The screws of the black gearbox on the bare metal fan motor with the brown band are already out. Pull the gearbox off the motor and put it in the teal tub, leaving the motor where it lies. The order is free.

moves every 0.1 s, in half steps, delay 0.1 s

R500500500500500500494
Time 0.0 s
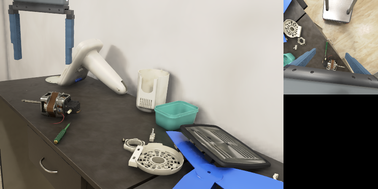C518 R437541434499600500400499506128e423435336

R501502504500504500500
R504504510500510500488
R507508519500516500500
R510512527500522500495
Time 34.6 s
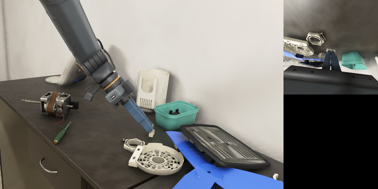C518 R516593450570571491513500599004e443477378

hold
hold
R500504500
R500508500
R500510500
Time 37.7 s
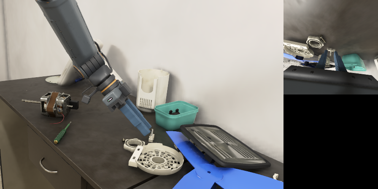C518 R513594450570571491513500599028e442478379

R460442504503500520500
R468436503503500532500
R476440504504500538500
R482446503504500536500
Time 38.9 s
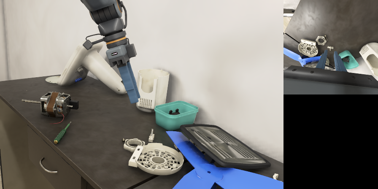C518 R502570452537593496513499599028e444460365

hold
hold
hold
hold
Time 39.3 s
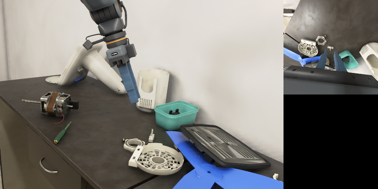C518 R502570452537593495513499599028e444460365

hold
hold
hold
hold
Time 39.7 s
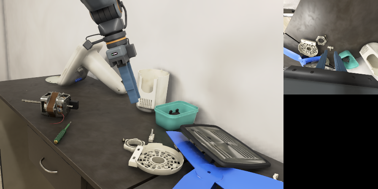C518 R502570452537593495513499599028e444460365

done
